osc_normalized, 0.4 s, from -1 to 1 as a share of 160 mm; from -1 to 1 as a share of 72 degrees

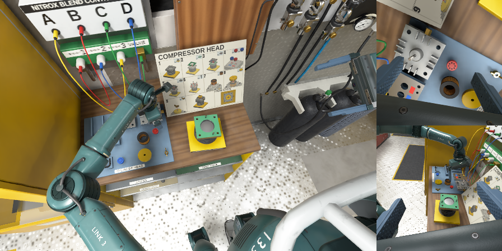R 382 -243 395, 12 95 -29, 95 -2 31, 110. L 578 203 125, 17 -5 -98, -97 -19 -16, 104. Base. Camera 190 168 807, 41 -11 -91, -26 -97 0

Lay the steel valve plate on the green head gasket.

[0.000, 0.000, 0.000, 0.000, 0.000, 0.000, -1.00, 0.140, 0.298, -0.028, -0.106, -0.083, 0.362, -0.90, 0.000, 0.000, 0.000]
